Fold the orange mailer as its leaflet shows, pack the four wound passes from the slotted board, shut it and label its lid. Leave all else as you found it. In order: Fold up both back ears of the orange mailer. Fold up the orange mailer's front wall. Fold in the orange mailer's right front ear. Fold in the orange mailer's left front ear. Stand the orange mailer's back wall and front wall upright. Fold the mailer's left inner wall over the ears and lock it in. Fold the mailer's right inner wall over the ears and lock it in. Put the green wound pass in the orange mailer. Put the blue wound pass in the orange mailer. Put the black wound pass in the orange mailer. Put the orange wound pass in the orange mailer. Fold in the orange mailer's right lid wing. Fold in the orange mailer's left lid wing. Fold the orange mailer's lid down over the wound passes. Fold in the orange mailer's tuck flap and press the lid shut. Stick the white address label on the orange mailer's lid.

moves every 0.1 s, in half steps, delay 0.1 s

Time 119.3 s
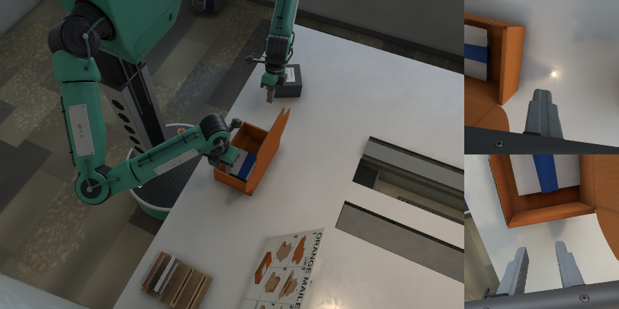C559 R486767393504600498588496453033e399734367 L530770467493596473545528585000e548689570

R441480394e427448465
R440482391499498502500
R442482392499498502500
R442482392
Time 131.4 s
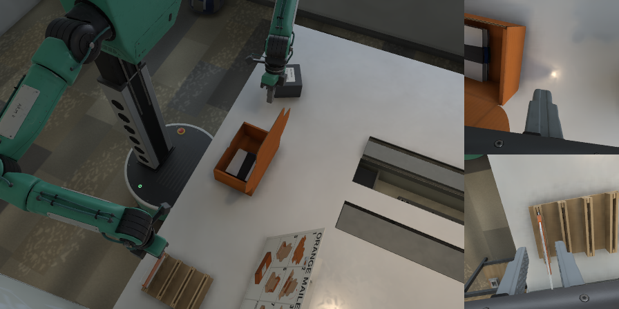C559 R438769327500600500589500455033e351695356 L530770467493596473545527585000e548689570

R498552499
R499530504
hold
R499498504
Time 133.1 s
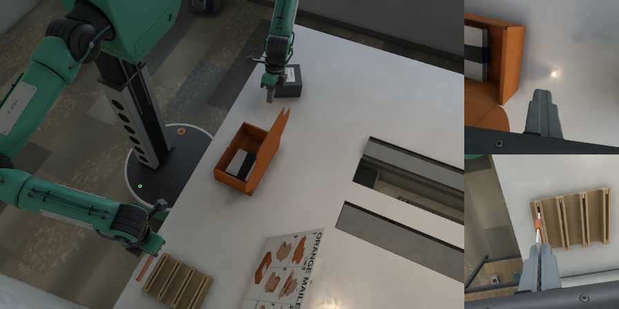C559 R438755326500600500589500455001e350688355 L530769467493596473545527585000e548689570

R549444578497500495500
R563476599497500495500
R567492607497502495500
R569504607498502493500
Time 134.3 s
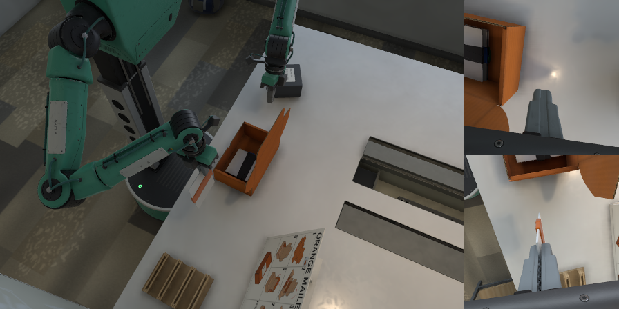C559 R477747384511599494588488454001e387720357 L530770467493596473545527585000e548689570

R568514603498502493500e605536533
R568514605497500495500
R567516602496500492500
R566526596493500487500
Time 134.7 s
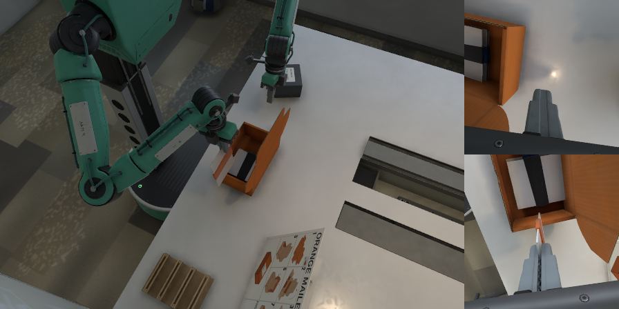C559 R492750406515599492587483454001e409727364 L530770467493596473545527585000e548689570

R563540580491500481500
R553556552486500471500
R541568523481500461500
R528576505480500462500
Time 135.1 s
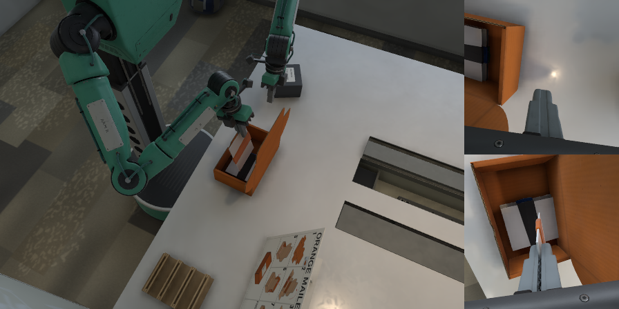C559 R506759423528595485584468455001e422736374 L530770467493596473545528585000e548689570

R518576495484500470500e451542524
R513568492489500480500e453546531
R508554494493500487500e460542534
R502530494e477526520
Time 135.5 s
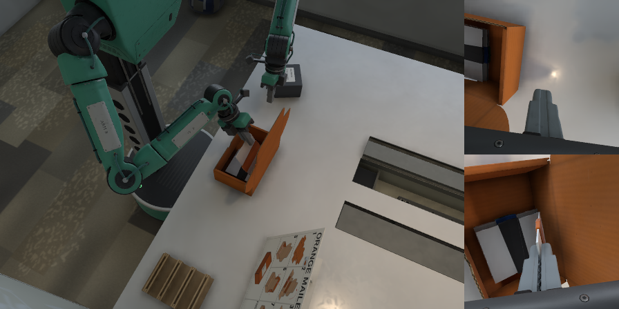C559 R511774423547584475574447460001e413744380 L530769467493596473545528585000e548689570

R497510495e489510507
hold
hold
hold
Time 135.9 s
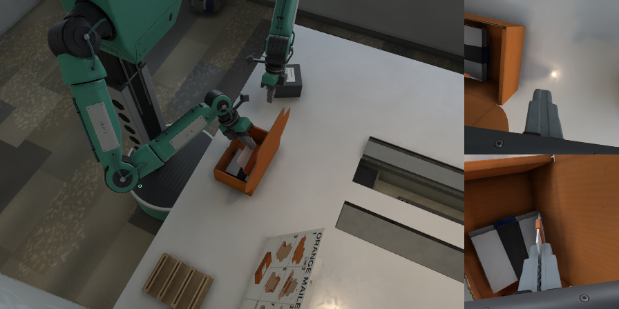C559 R511778422549583473573444460001e410748383 L530770467493596473545528585000e548689570

hold
R498500499
R499500497
hold
hold
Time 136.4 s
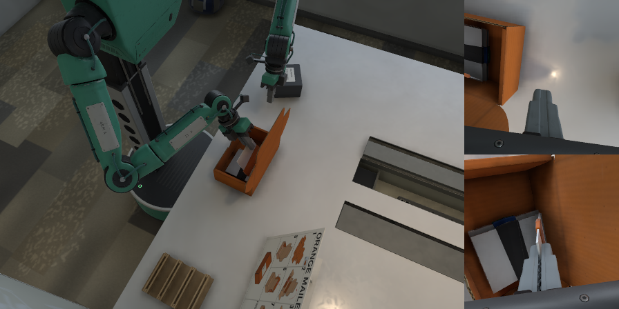C559 R511778422549583473573444460001e410748383 L530770467493596473545528585000e548689570

hold
R503504497501500503540
R506512495505500510540
R500524500511500520540
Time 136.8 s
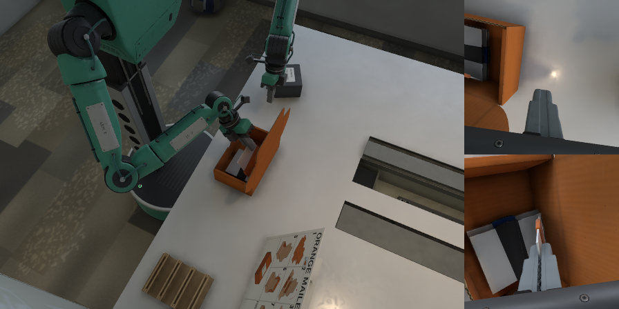C559 R512779421548584474574446460012e410748383 L530770467493596473545528585000e548689570

R490536505514500528540
R485540508518500531540
R485538508519500533528e525498506
R487536507519500533500
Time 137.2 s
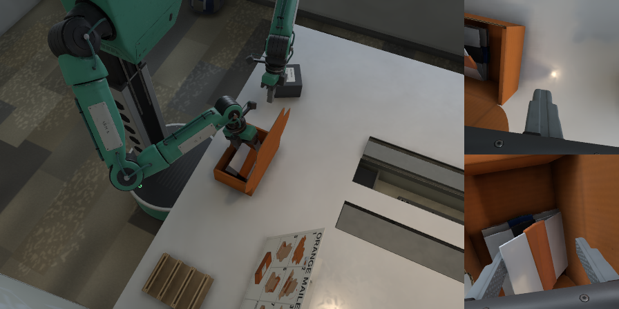C559 R510787422529594484583467455089e414748384 L530770467493596473545528585000e548689570

R487534507517500533500
R485528508518500531500
R482516509515500526500
R486482506508500515500
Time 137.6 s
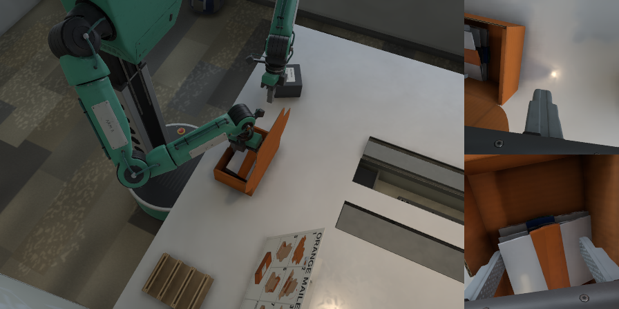C559 R508794424507600497588493452090e419748387 L530770467493596473545528585000e548689570

R493446502
R498426499499500497500e517480484
R498430499497500495500
R498456499
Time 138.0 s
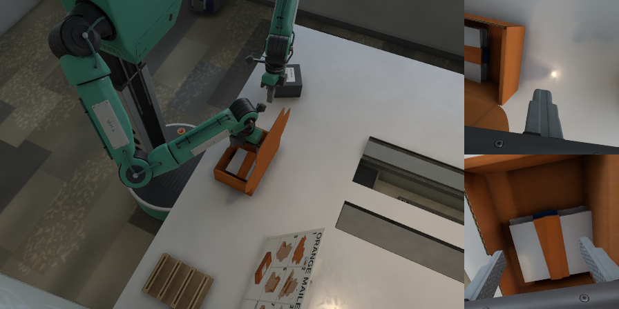C559 R507783424504600498588496452090e422746386 L530769467493596473545528585000e548689570

R497484501
hold
hold
R484492476499470496460 L495504484504500495530
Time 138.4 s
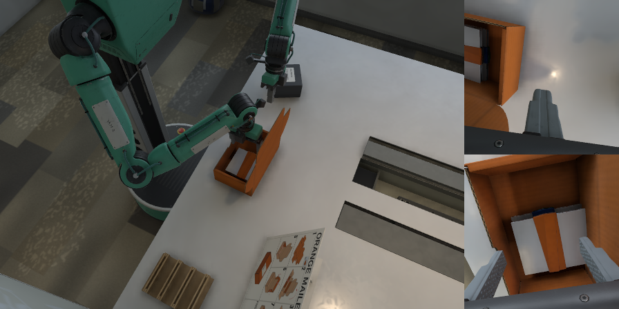C559 R507779424505600498588495452090e423745385 L530770467493596473545528585000e548689570

R473486452499442491460 L493510469507500490500
R465484437499428489460 L490512459510500488500
R465484437499428489460e441450433 L490512459510500488500
R464482441499428489460e440446437 L492512460510500488500
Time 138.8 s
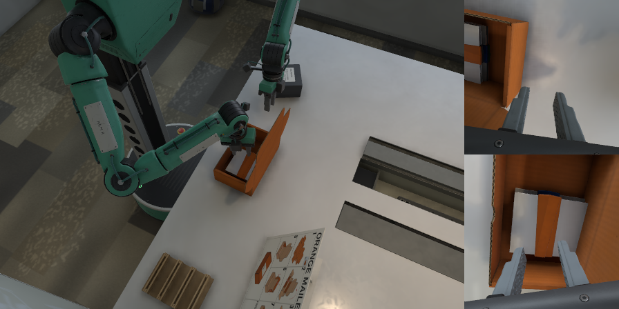C559 R502777415511599500599489491029e415740376 L529772461499597478547520586030e549690561

R465482443499428489500 L493512462510498488500
R467482444499428489500 L492512464508498488500
R467482444499430489500 L492512464508500488500
R465482443499430491500 L494512465510500488500e492502432
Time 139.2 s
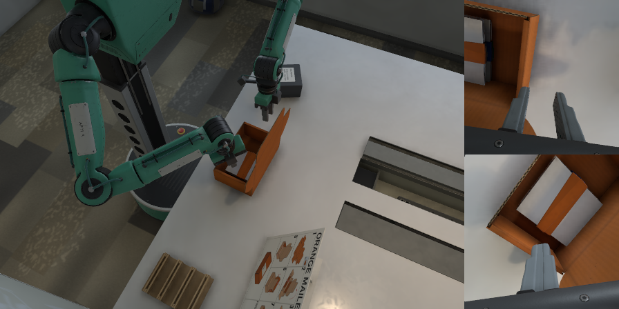C559 R495774402517598508589481542000e401729364 L528775452507599485547510588030e548691547

R467484444499430491500 L494514465510500488500e490500432
R474484442499430489500 L497518470507500492500
R482484438503436490500 L500524479504500493500
R499480422509458497500 L504524487
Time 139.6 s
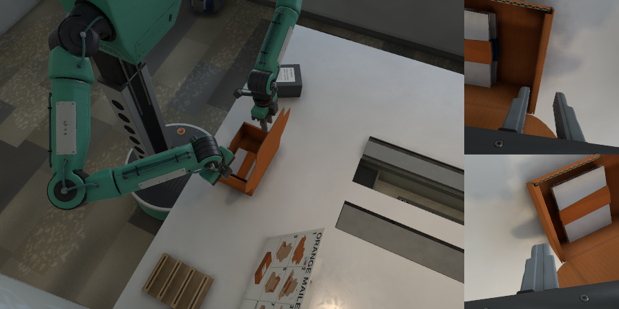C559 R489771389518597517556476579000e390719357 L527779445514599491548501588030e546691534

R520480408518480503500 L507524492
R549484410522492509500 L509524497500500500500
R573492428522494511500 L509526499
R585504468520494510500 L507526498
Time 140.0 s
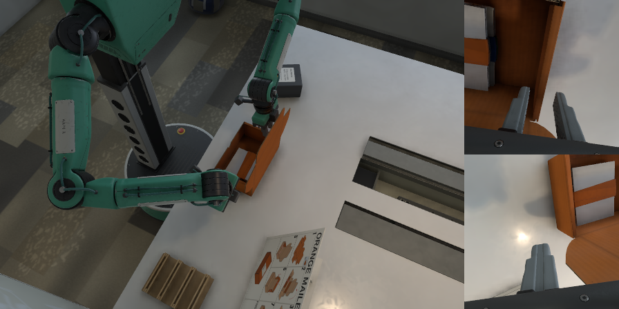C559 R495768370512594532545466583000e393715355 L529784443515598492548500588030e545695530

R585518510518494508500 L507526498
R565526547518496502500 L507524498
R541528565516500497500e544524526 L504522499e495510490
R514520548 L502512501
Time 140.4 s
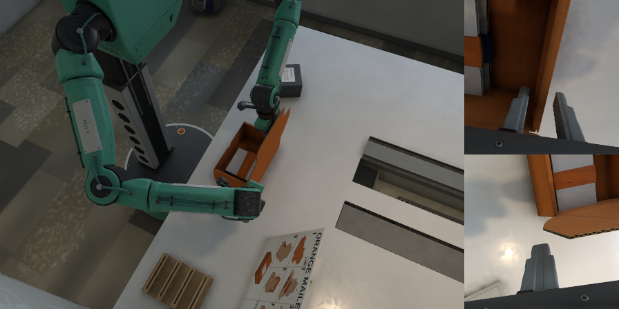C559 R511772373507588547543455578000e413719360 L531790442515599492548500588030e544698529

R502506520
R499498504501500498500
hold
R501498504500500500500
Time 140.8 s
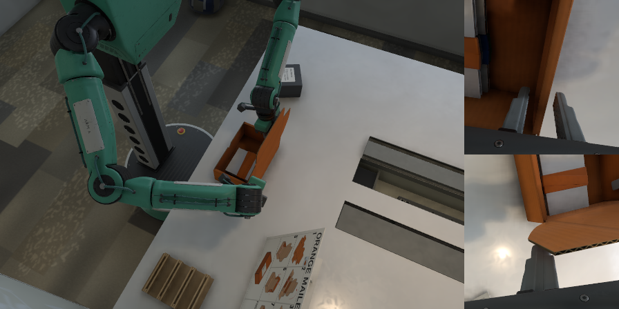C559 R512774377508587549543453577000e415721361 L531791441515598492548500588030e543699528

L499498504
hold
R499496504
R500496506 L497496501
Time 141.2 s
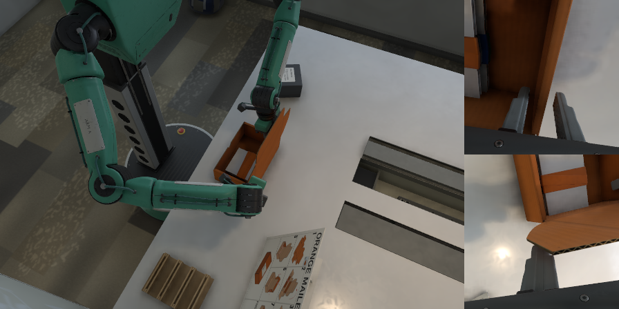C559 R512774377508587549543453577000e415721362 L531791442515598492548500588030e543699528

hold
hold
hold
R486498504 L499498504500500500470
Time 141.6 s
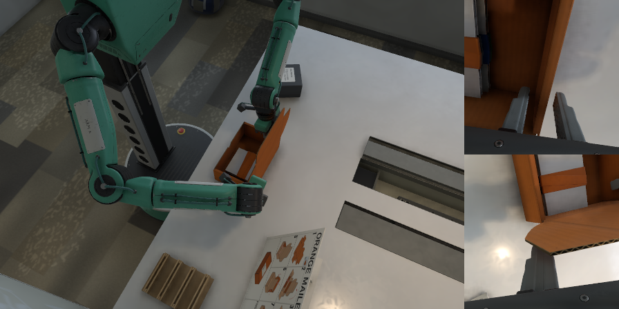C559 R513774378508587549543453577000e415721362 L531791441515598492548500588030e543699528

R473498506499500497500
R463500511492506487500
R456498520484510476500
R454496534477514472500
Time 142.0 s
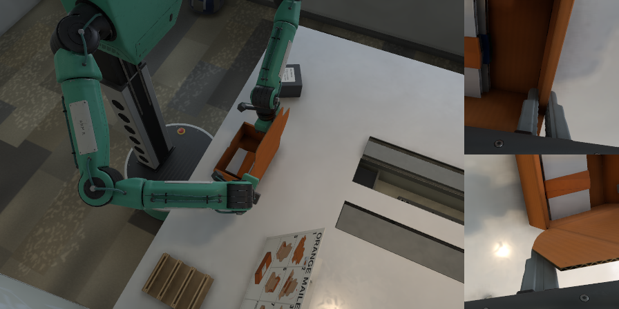C559 R507774379515588545542454578000e408722360 L531791441515599492548500588009e543699528

R458494548473516471500
R472490563472516477500 L501498503
R488484572470514482500
R511480573466512487500
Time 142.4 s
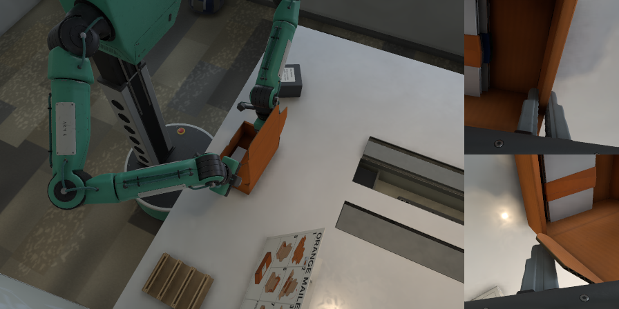C559 R500773388536590523543462582000e389721358 L530791442515598491549500587009e543699529

R529478568465510491500
R547482557464508493500
R559486546464506493500
R561492527470502495500
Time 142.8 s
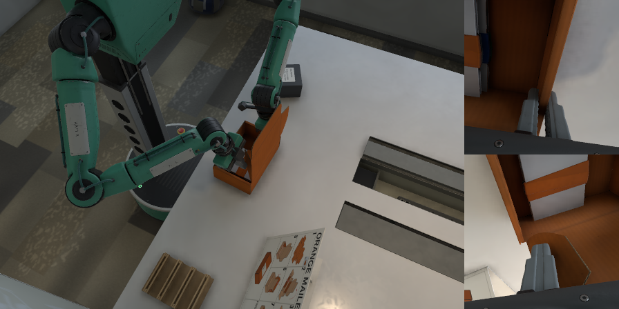C559 R507769400543590497547481586000e397726361 L531791442515598491548501588009e544699530

R553496510480500498500
R534498500
hold
hold
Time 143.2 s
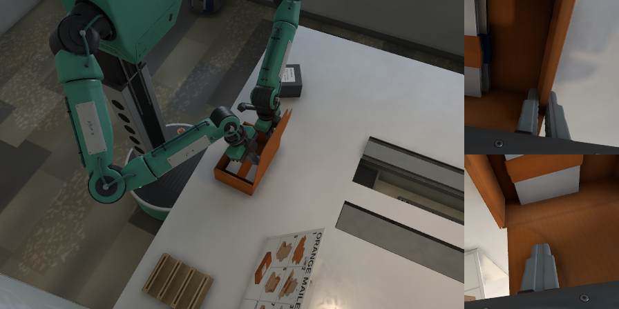C559 R515769402544589486547491588000e409730366 L531791442515598492547500588009e543699528

R493498502
R465498499512500502500
R435500492525498501500
R427506473534496504500e410468466
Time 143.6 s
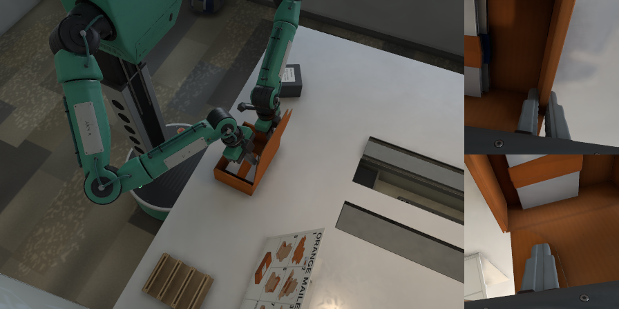C559 R511769402543590491547486587000e407729365 L531791442515598492547500588009e543699528

R438512456540494506500
R460516439541490509500
R478516435537488509500 L501498503500500500500
R493508456522492505500
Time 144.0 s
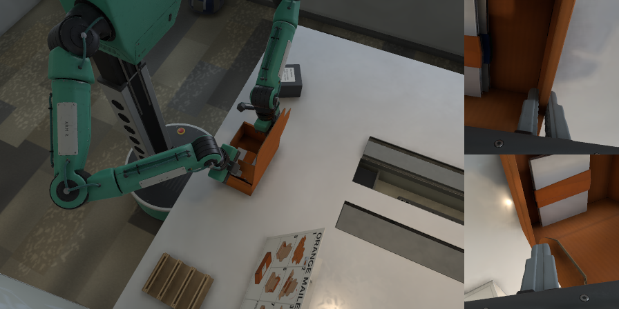C559 R500772391538591519543465583000e389722358 L530791441515598492548500588009e543699528

R498502485508496500500
R497498503
hold
hold
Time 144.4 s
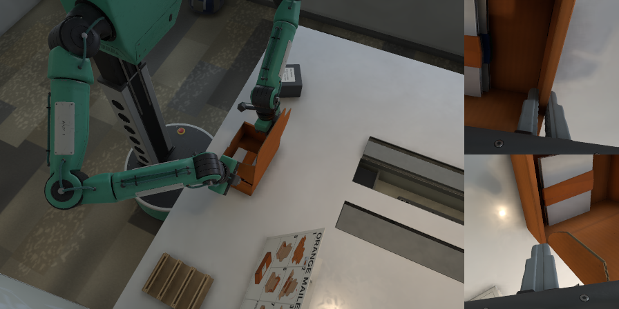C559 R499773387537589526541459581000e387720357 L531791442515598491548500588009e543699529

R499498502
hold
R499500502 L500500500
R499500502
hold
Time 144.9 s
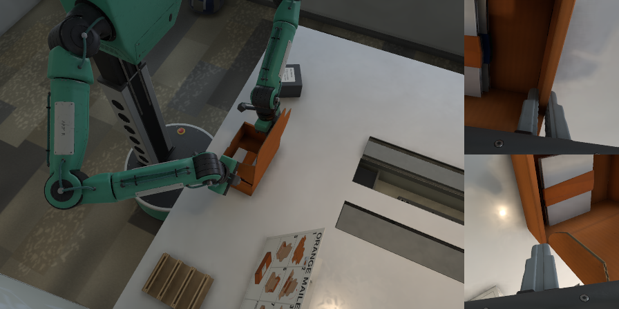C559 R499773387537589526542460581000e387720357 L531791441515598492548500588009e543699528

hold
R474498511492502506530 L490460512500500500519
R450500520482504509500 L485424522497502501500
R437500528477504512500 L495416551489502507500e527452573
R440502532477504514500 L513434579483500516500
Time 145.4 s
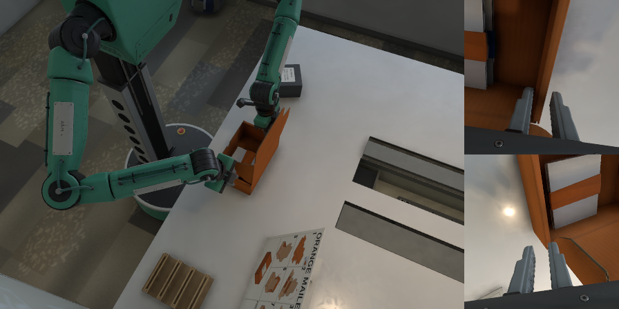C559 R495773389534592520544466583028e385719357 L529784443515598491548501588028e545695531

R458508535476502516500 L533448590478496523500
R477516539476500516500 L546458581478488529500
R494524538478500518500 L550464553484474537500
R503530532478500518500 L552468520493464542500
